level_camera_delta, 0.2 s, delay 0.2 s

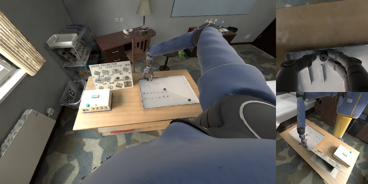R 118 819 816, 0 100 0, 100 0 -6, 33, tips 0 -29 176, 15 27 178, -15 27 178. Base. Head -26 53. Camera 1645, 0 80 60, 100 0 0

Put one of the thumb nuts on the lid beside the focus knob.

R500501500500500500485t500509500i500491500m500492500 B500500500
